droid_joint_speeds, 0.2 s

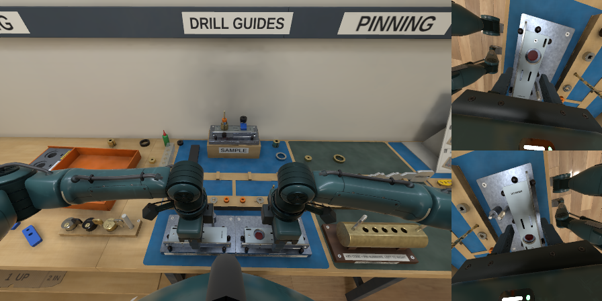R joints 60 42 -81 124 65 -92 -8, 334 -126 65, 1 1 -100, -100 3 -1, 56. L joints 67 31 -88 120 67 -91 -3, 337 73 68, 2 0 -100, 100 -1 2, 56. Torso joints 461. Base. Head 0 41. Camera 114 0 546, 75 0 -66, 0 -100 0

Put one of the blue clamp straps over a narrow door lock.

[0.31, 0.05, 0.36, 0.18, 0.53, -0.36, 0.33, 0.65, 0.39, 0.04, 0.38, 0.14, 0.59, -0.35, -0.13, 0.64, 0.000, 0.000, 0.000, 0.00, 0.00, 0.00]
